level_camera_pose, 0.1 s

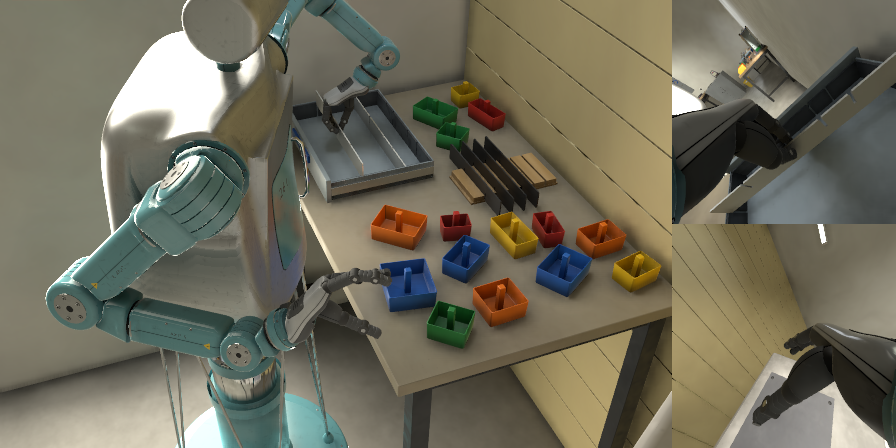R 37 815 823, 99 10 -10, 10 -99 -1, 96, tips 15 -12 123, 21 106 124, 4 106 125. L -28 1028 1680, -7 100 -2, 95 7 31, 0, tips 15 -38 124, 21 -52 125, 5 -52 125. Base. Camera 1107, -2 62 78, 100 3 0
R509704456599510490510401499096t500500500i500500500m500500500 L493757670493600498595507531000t500500500i500500500m500500500 B500500500

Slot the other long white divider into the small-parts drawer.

L493758670493600498595507531000t501491497i499505498m500503499
